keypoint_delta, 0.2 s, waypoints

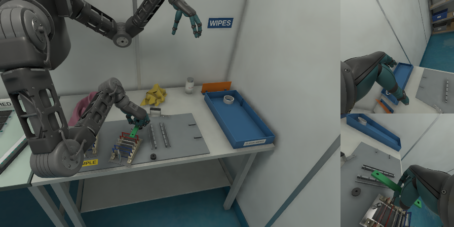R -115 644 689, -1 100 -2, 99 1 -16, 7, tips 18 32 106, 18 62 108, 6 45 63, -11 43 55. L 82 297 943, 4 99 -14, -87 10 49, 96, tips 15 12 123, 21 -106 124, 4 -106 125, -13 -107 122. Base. Camera 1568, 3 63 77, 100 -5 0

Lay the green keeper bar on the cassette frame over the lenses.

R466501472506500501492500502t500505498i501492496m500500500r500500500 L500500500 B500500500
